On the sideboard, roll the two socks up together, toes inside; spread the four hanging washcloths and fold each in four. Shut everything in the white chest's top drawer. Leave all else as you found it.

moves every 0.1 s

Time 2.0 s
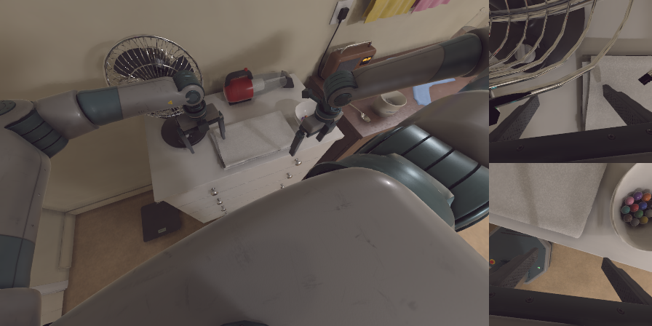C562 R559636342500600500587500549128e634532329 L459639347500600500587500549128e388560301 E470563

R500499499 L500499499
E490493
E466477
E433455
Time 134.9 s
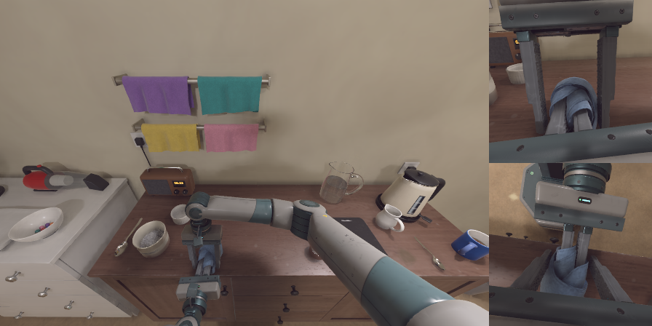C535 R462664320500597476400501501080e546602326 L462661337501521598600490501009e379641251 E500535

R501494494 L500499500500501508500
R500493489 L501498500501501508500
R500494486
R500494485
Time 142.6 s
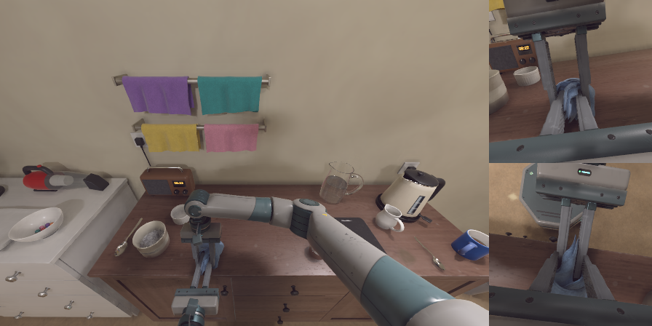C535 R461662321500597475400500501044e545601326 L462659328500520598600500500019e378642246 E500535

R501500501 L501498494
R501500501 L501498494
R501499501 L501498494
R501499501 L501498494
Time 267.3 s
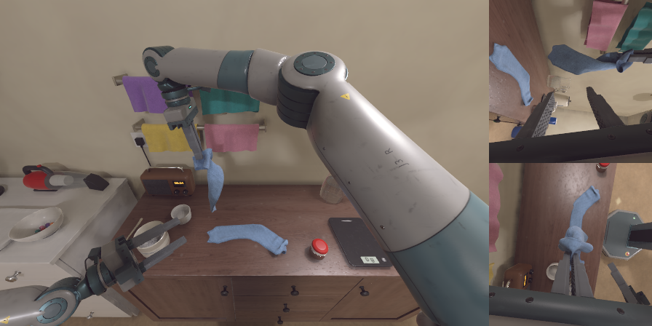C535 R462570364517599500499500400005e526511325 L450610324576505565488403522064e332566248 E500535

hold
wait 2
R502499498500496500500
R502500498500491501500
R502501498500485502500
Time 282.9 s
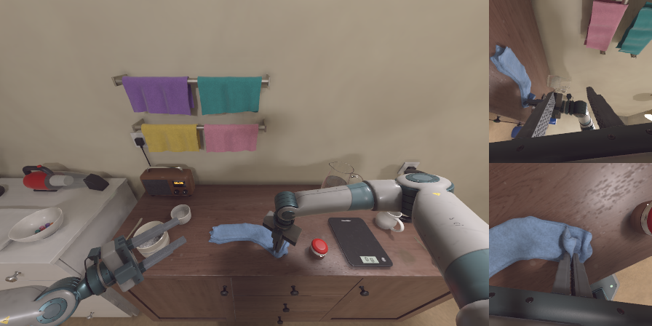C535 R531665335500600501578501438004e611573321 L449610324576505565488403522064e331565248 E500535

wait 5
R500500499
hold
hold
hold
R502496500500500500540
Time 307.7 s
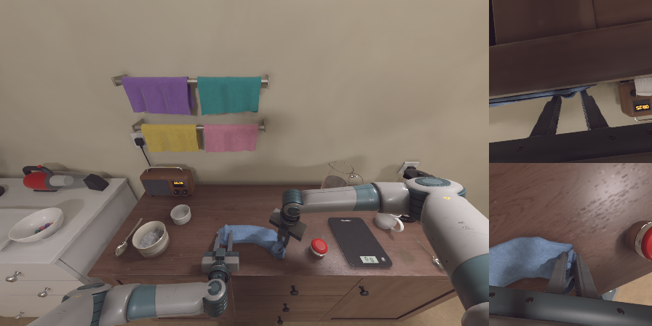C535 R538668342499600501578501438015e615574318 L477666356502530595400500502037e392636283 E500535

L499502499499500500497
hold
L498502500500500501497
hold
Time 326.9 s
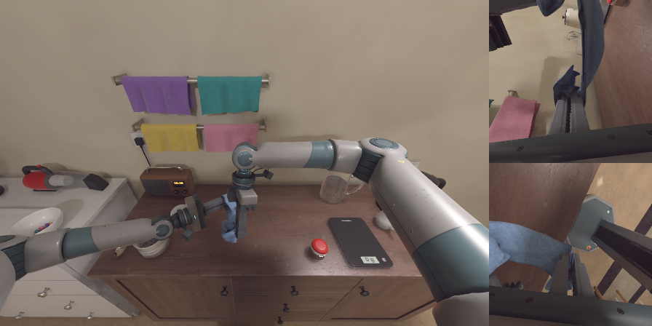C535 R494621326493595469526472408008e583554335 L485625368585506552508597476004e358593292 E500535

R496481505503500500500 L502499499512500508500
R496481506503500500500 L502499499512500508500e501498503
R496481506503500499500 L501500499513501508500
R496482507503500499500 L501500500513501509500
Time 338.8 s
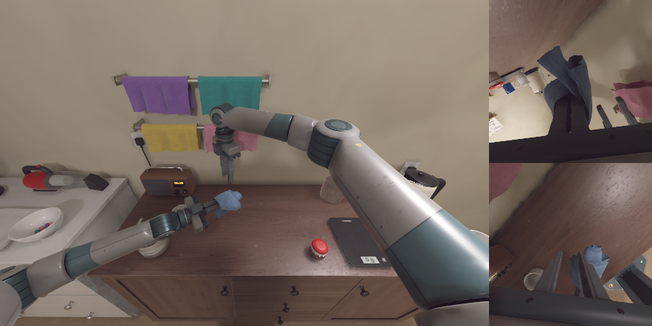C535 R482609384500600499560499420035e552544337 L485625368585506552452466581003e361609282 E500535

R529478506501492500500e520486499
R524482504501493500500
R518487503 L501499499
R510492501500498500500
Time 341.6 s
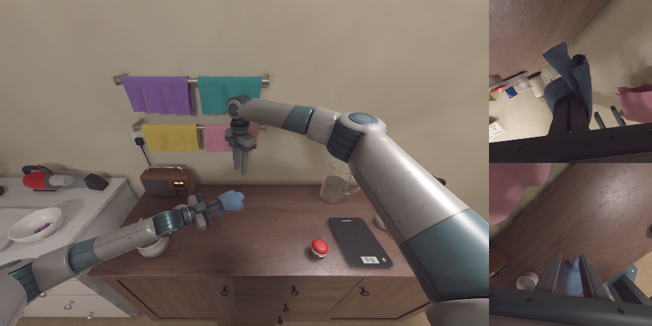C535 R496603387500600500566500425035e564539337 L489626369584514552455466582003e362608285 E500535

R533504503500502500500 L524507502493501512500
R534503503500502500500 L523507503493501513500
R533504503500502500500 L522507502493501513500e514464542
R533504503500502500500 L523507502494501513500e517462543
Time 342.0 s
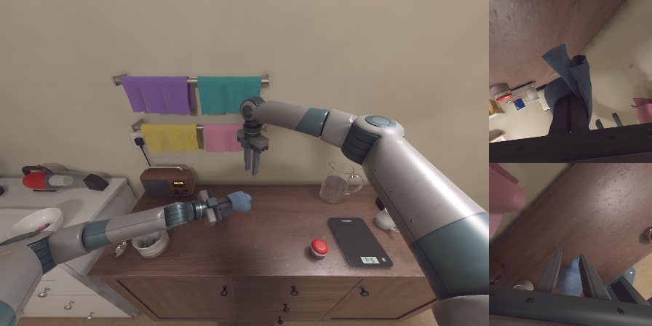C535 R507605388500600500564500423035e574541336 L497629370581531550460467586003e366599298 E500535

R533505503500503500500 L523506502496501513500e520461543
R533506503500503500500 L523506502498502513500e523462541
R533507502500503500500 L523506502499503513500e525461539
R533507502500503500500 L523506502499503513500e528459538
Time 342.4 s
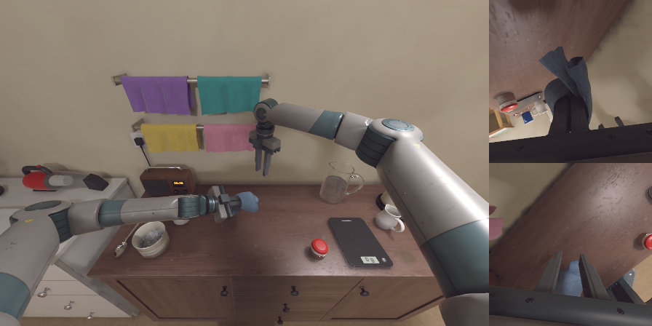C535 R519608390500600500561500421035e583542334 L505632371577544547468463587003e373586312 E500535

R533507502500503500500 L523506502499503513500e532458537
R532507502500503500500 L523505502500503512500e534461534
R526506501500503499500 L521504501504506511500e532466528
R521504500 L517502501509508510500e526472521
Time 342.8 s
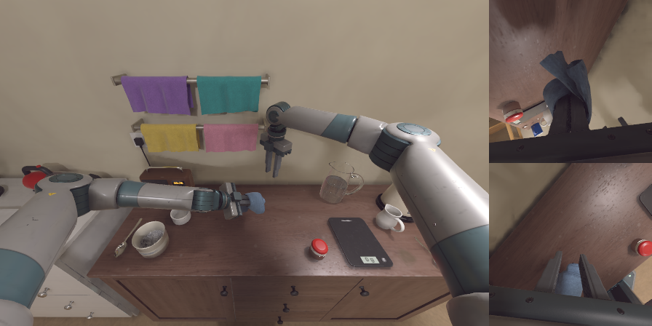C535 R529610390500600500558500419035e590544332 L513634372572554544478457588003e384573323 E500535

R516503499500502500500 L514501501512509509500e523475517
R514502499 L513501500513510509500e522477515
R513502499500501500500 L514501500513510509500e521482513
R514502499500501500500 L515500500513510509500e523481513
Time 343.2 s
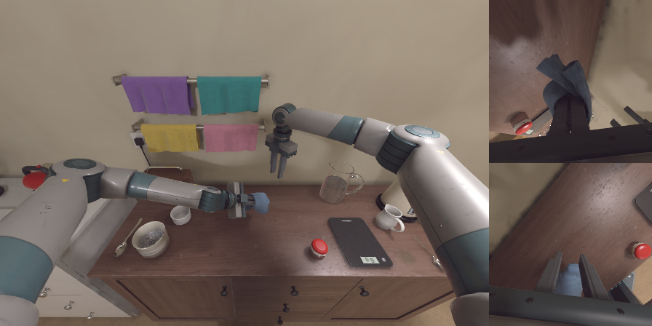C535 R534612391500600500557500418035e595545330 L518635373571554544494442581003e392565329 E500535

R515503499500502500500 L514500501513510508500e523481512
R514503499 L514501500513511508500
R514502499 L514501500513511509500
R514502498500501500500 L514501500513510509500
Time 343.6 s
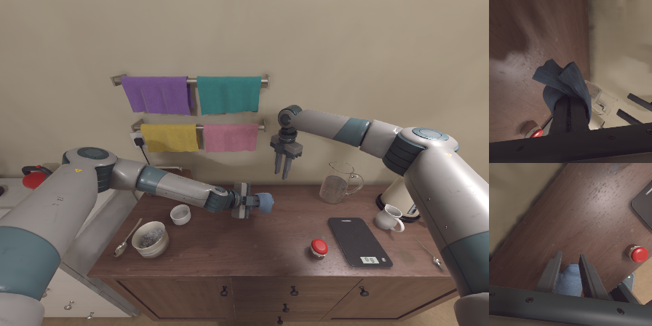C535 R540613391500600500555500417035e598545329 L523635373572554543511429570003e399559332 E500535

R514502498500502500500 L514500501513510509500e524486509
R514503498 L514501501513510508500e524485510
R514503499 L514500501513510508500e525485509
R514503499500501500500 L514501500513510508500e524489507
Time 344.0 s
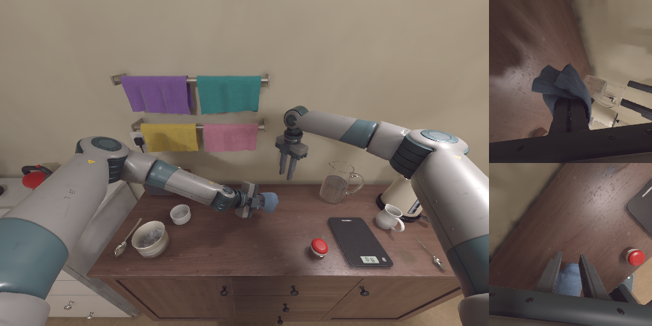C535 R545614390500600500554500416035e602546327 L528635374572554543526421555003e408553335 E500535

R513502499500502500500 L514501501514510509500e523492506
R513503498 L514502500514510508500e526490506
R513504498 L514503500514510508500e530487506
R513505499 L515502501514510508500
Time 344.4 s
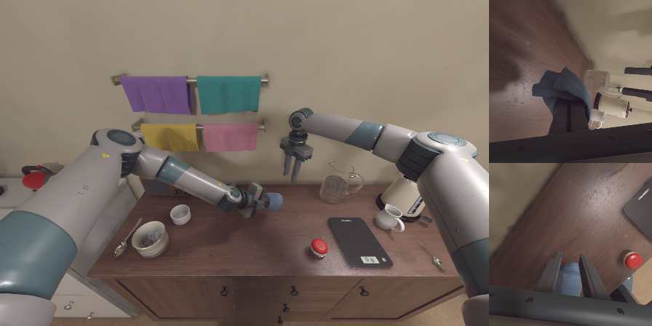C535 R550616390500600500553500415035e605547325 L534637375572554544541416536003e417549337 E500535

R513505499 L515504501513509508500
R512505499 L515504501513509508500
R512505498 L515504501514509508500
R511505498e504500498 L515504500514510508500
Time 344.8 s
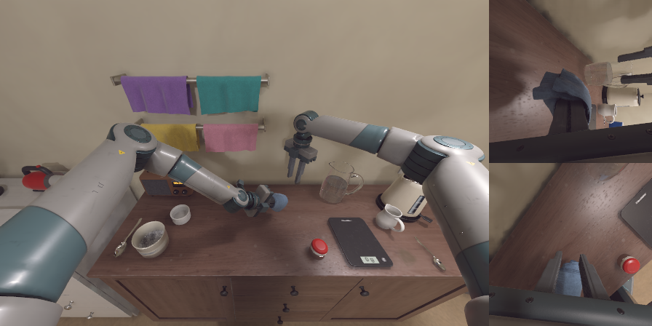C535 R554618390500600500553500415035e608549324 L539639375572553544552416516003e426547338 E500535

R511505498e504501498 L515504500514510508500e527498502
R511504498 L515504500514510508500e528493501
R512505498 L515504500514510508500e529495501
R512506498 L515503501514509507500e528496500
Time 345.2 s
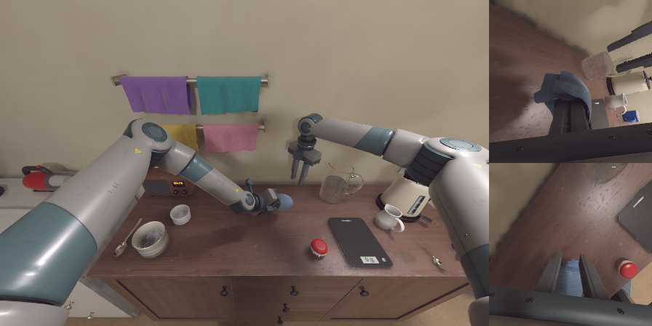C535 R559621390500600500553500415035e611549322 L545641376572553545561421495003e436545339 E500535

R512506499 L514504501514509507500
R511506498 L514504500513509507500
R509503499 L512503500511508507500
R506502498 L508501500508506505500
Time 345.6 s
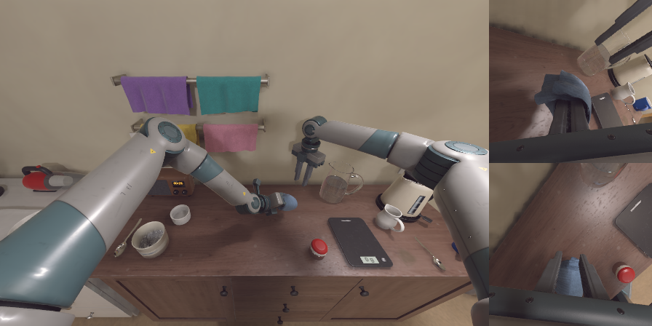C535 R563623390500600500553500415035e613550321 L550643376573552545566428476003e445543338 E500535

L504500500505503503500
hold
R499499499
R499499499
hold
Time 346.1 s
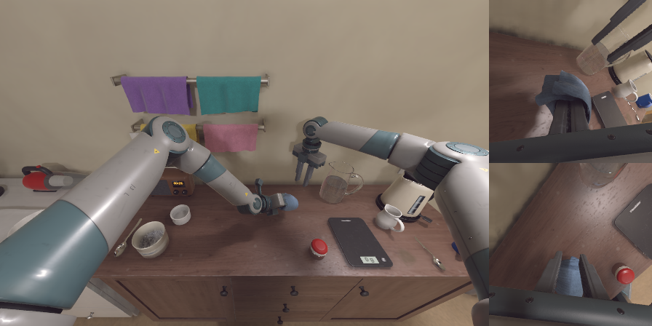C535 R564623390500600500553500415035e614551321 L551643376573552545566430473003e447543338 E500535

hold
hold
R498498499
R497498498 L498498498
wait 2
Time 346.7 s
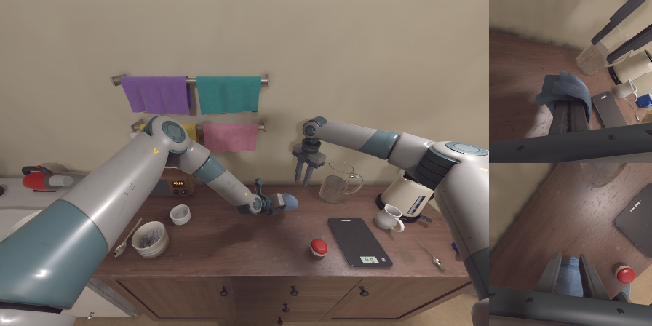C535 R563623390500600500553500415035e614551321 L551643376573552545566430473003e447542338 E500535

L499499499
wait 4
R498499499500500499495 L499500499498499498500
R498500499 L499501499496498496500
R498501499500500500495 L498502499493495494500
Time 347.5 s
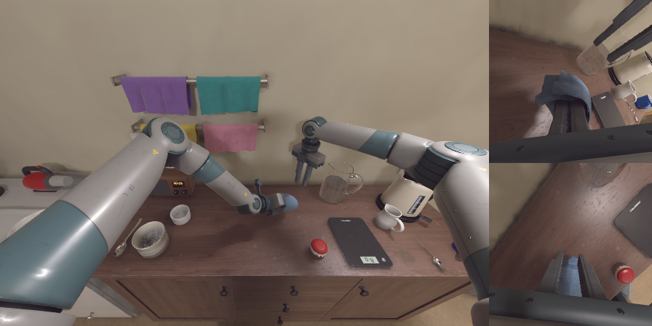C535 R563623390500600500553500415030e613551321 L551643376573551545565428476003e446544338 E500535

R498502499500500500500 L498502499491494492500
R498502499500500500495 L499503499490493491500
R497502499 L499503500489492491500
R497502499500500500497 L499504499489492491500
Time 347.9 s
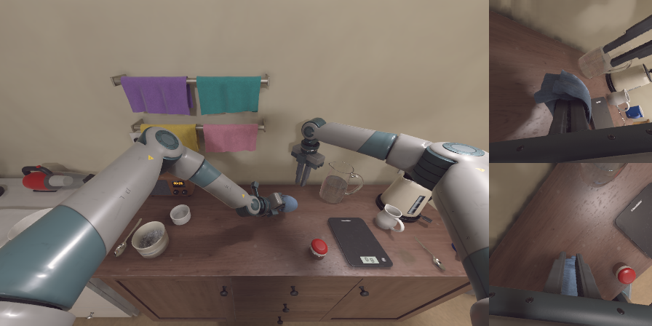C535 R563625390500600500553500415019e613551321 L551645376574550545559420490003e441550339 E500535

R498502499 L499503500489492490500
R498502500 L499504499489493490500
R498502500 L499503500489493491500
R497502499 L498503500490492491500
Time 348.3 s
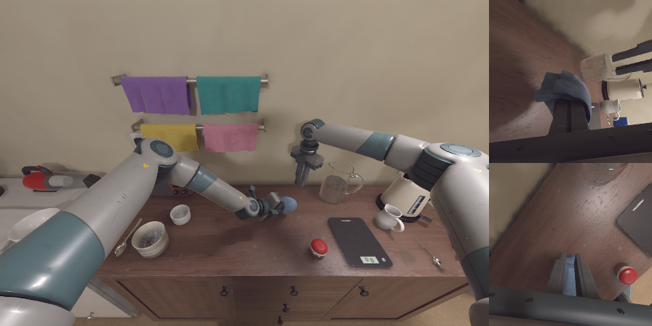C535 R562626390500600500553500415016e612552321 L551646377576548545550414508003e436558339 E500535

R498502499 L499503499489492491500
R498502499 L499503499489492491504
R498502499501500499500 L499504500489492491500
R497504499 L498507501490493491500
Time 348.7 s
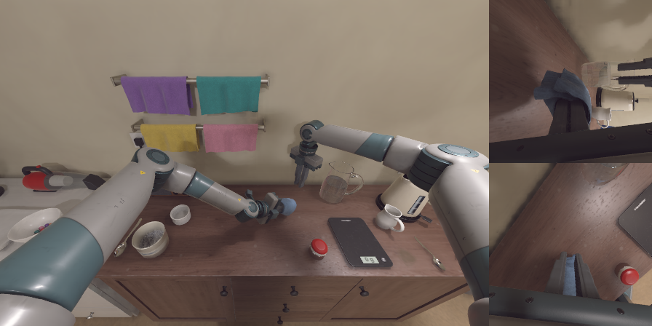C535 R562627390500600500553500415016e612553322 L551648377576546546539411525003e432565338 E500535

R496506499 L497510502491494491500
R494508500 L496513503492494491500
R493509501 L496515504493495491500
R493509501 L494515507494495492500
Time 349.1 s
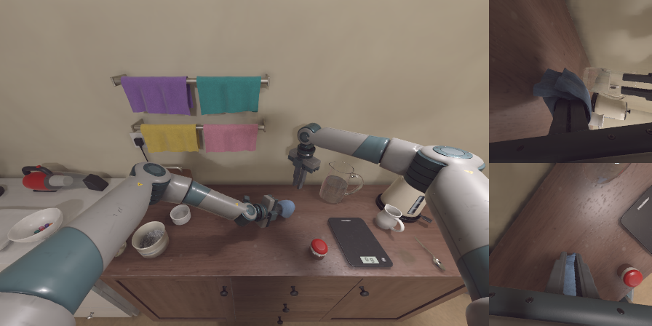C535 R560630390501600500553500415016e611554322 L550653378577543547527411537003e428576336 E500535

R493509502 L493514509495496494500
R493509502 L492511511496497495500
R492510503 L491510512497497496500
R492511503 L490509513496497496500
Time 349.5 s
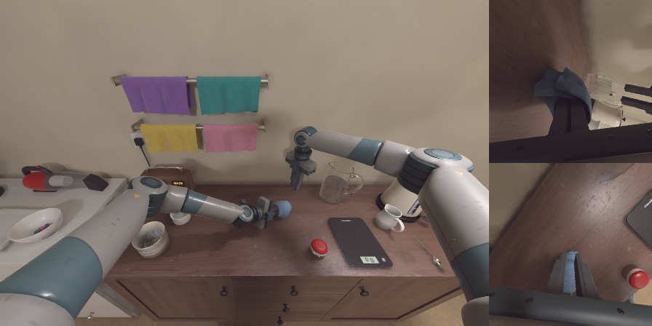C535 R558634392501600500553500415016e609556324 L547658382578541548519412543003e424586333 E500535

R491512504 L490509512496498496500
R491510504 L492506511497498497500
R492508503 L493505508497498498500
L496502504
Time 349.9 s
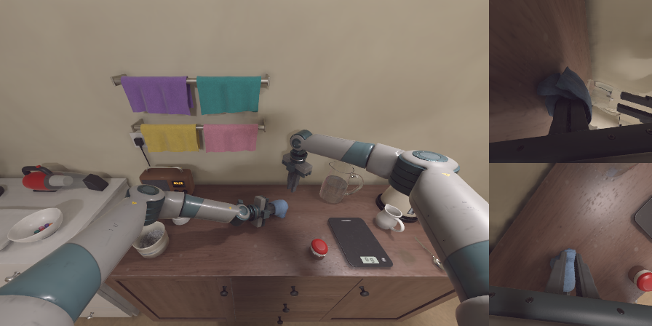C535 R555638393501600500553500415016e605559325 L545661387578540548515414548003e422591331 E500535

hold
hold
hold
hold
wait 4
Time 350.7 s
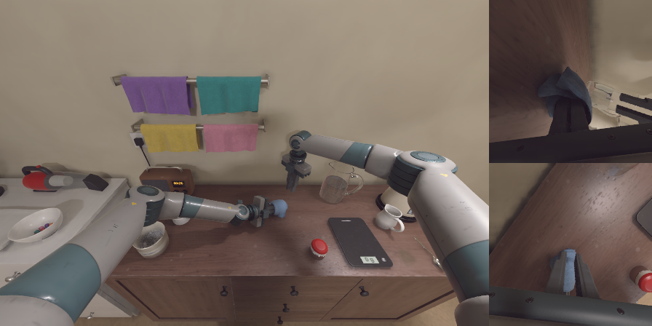C535 R555639394501600500553500415016e605559325 L544661387578540548514414549003e422591331 E500535

R497505497500500500495
R494511495e495504502
R491519493500500501497
R489523493
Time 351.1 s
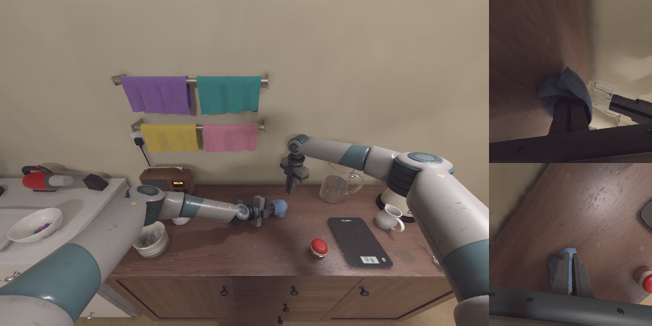C535 R553643392500600500552500415007e605560326 L544661387578540548514414549003e422591331 E500535

R489528492500501501497
R490529493
R493531495500500500500
R496530497
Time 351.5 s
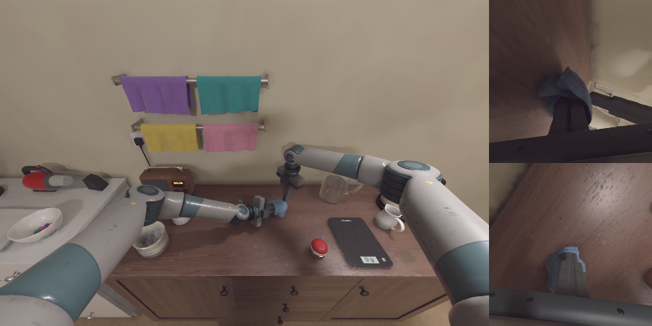C535 R550655390500600500552500415000e603566326 L544661387578540548514414549003e422591331 E500535

R497525497
R498518498
R498511497
hold
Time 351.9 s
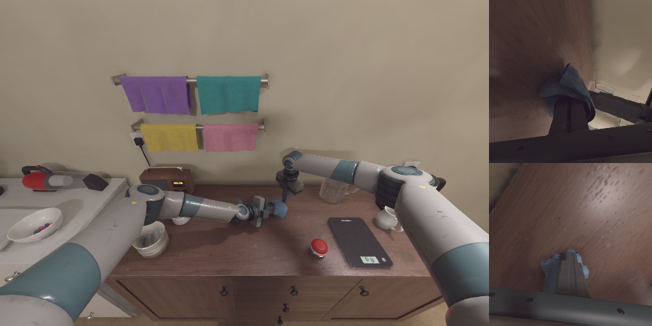C535 R550660390500600500552500415000e601571326 L544662387578541548515414549003e422591331 E500535

hold
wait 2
R498501497
R498502497
hold
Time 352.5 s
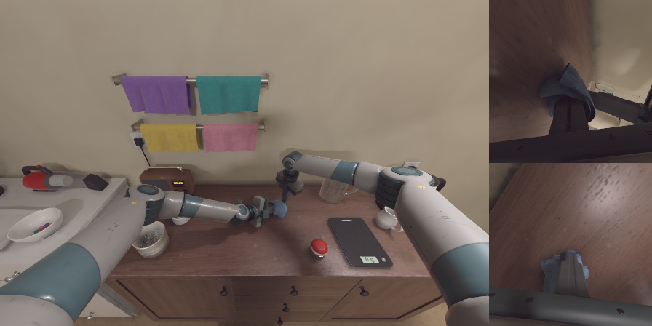C535 R550661390500600500552500415000e602571326 L544662387578541548515414549003e422591331 E500535

R498502498
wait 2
R497501497
R497502497
hold
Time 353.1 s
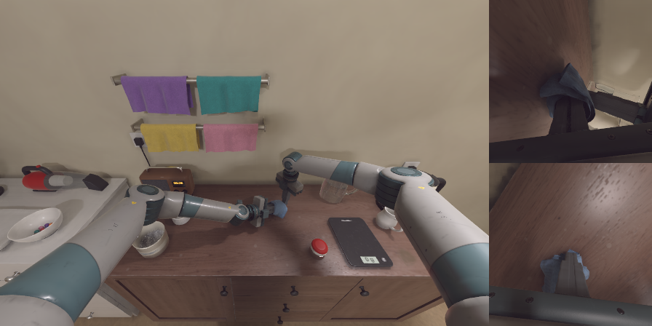C535 R550661390500600500552500415000e601572326 L544662387578541548515414549003e422591331 E500535

R498502498
R498502498
hold
hold
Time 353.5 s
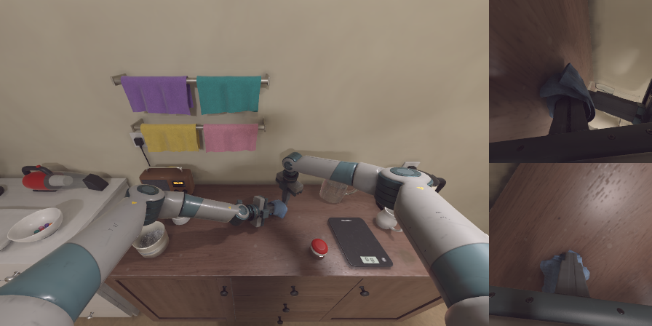C535 R550662390500600500552500415000e601572326 L544662387578541548515414549003e422591331 E500535

R498502497
hold
hold
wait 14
R498503498
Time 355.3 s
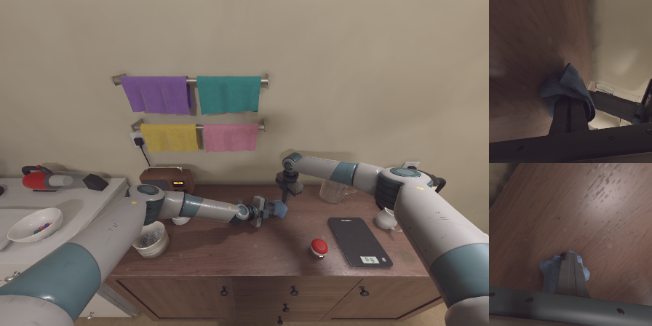C535 R550662390500600500552500415000e601572326 L544662387578541548515414549003e422591331 E500535

hold
R498504497
hold
R498503497
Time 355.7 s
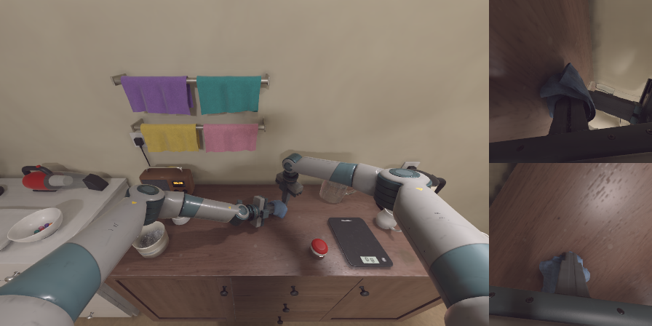C535 R550663390500600500552500415000e601573326 L544662387578541548515414549003e422591331 E500535

hold
R497503497
hold
R498503497
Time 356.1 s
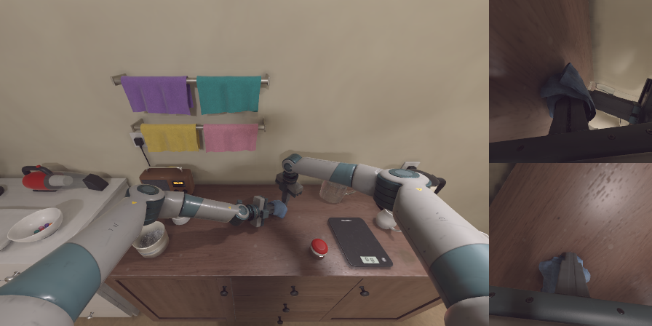C535 R550664390500600500552500415000e601573326 L544662387578541548515414549003e422590331 E500535

R498503498
R498503498
R497503497
hold
R498503497
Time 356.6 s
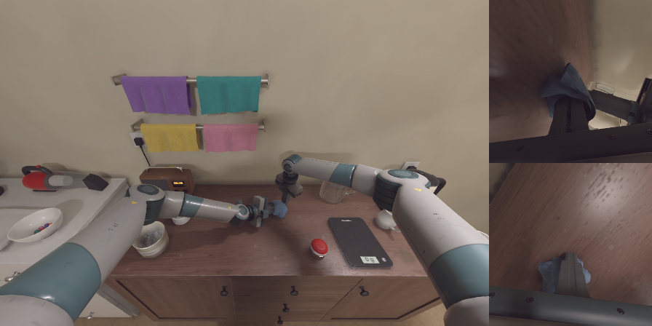C535 R550665390500600500552500415000e601573326 L544662387578541548515414549003e422590331 E500535

R498503497
hold
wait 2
R497502497
R497503497
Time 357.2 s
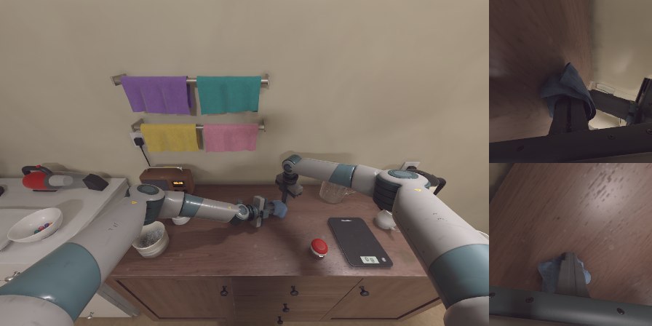C535 R550665391500600500552500415000e601574326 L544662387578541548515414549003e422590331 E500535

R497504497
hold
R498504497
hold
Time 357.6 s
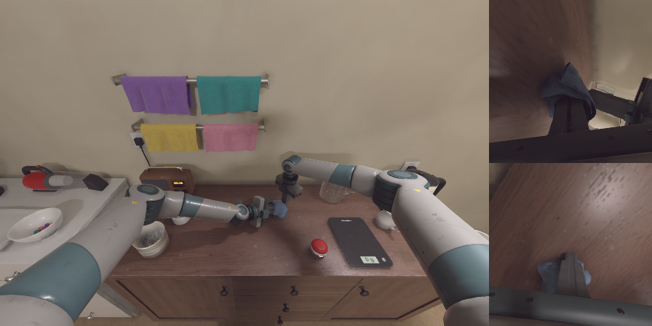C535 R550666391500600500552500415000e600574326 L544662387578541548515414549003e422590331 E500535

R497504497
hold
R497504497
hold
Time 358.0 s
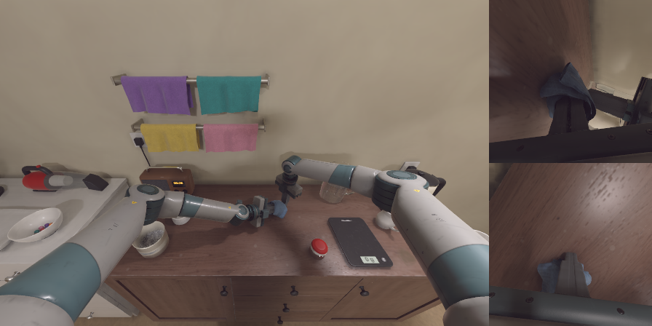C535 R550666391500600500552500415000e600574326 L544662387578541548515414549003e422590331 E500535

R498504497
hold
R497504497
hold
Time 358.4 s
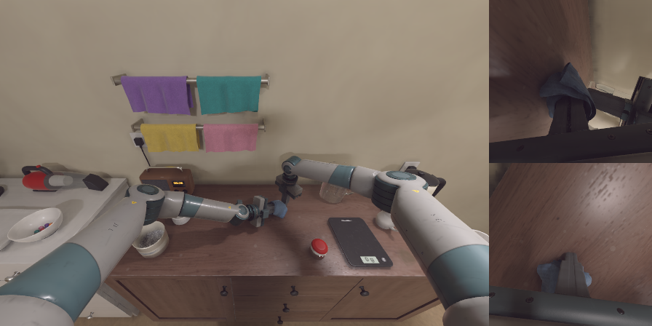C535 R550667391500600500552500415000e600575326 L544662387578541548515414549003e422590331 E500535

R497504497
hold
R497503497
R497502497
hold
